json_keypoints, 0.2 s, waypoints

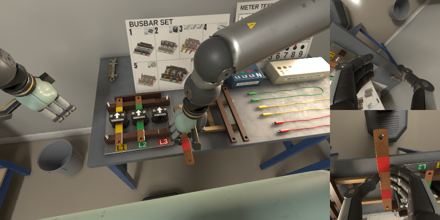R 344 -111 96, 0 7 -100, 2 100 7, 20, tips 0 -20 145, 23 18 147, 0 18 146, -23 18 146. L 477 278 174, 33 4 -94, 72 63 28, 54, tips 0 37 145, 23 -35 147, 0 -35 147, -23 -35 147. Base. Head -9 56. Camera 124 -11 593, 55 -9 -83, -16 -99 0
{"right": {"points": [344.2, -118.7, 215.9, 344.1, -130.6, 94.8, 344.8, -90.9, 97.5], "thumb": [0.0, -19.6, 144.6], "index": [23.0, 17.7, 146.6], "middle": [0.0, 17.9, 146.3], "ring": [-23.0, 17.9, 146.2]}, "left": {"points": [437.2, 273.4, 287.6, 503.4, 301.6, 184.7, 450.1, 255.0, 164.1], "thumb": [0.0, 36.7, 145.0], "index": [23.0, -34.7, 146.7], "middle": [0.0, -34.7, 146.7], "ring": [-23.0, -34.7, 146.7]}, "base": [0.0, 0.0, 0.000], "head": [-0.156, 0.976]}

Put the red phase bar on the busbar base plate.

{"right": {"points": [329.1, -80.0, 216.3, 328.0, -84.5, 95.7, 328.3, -59.5, 97.4], "thumb": [0.0, -3.1, 138.1], "index": [23.0, 7.8, 143.5], "middle": [0.0, 8.9, 143.3], "ring": [-23.0, 8.9, 143.2]}, "left": {"points": [437.5, 273.9, 287.5, 503.9, 302.3, 184.7, 450.2, 255.2, 163.9], "thumb": [0.0, 36.6, 145.1], "index": [23.0, -35.1, 146.3], "middle": [0.0, -35.1, 146.3], "ring": [-23.0, -35.1, 146.3]}, "head": [-0.154, 0.976]}
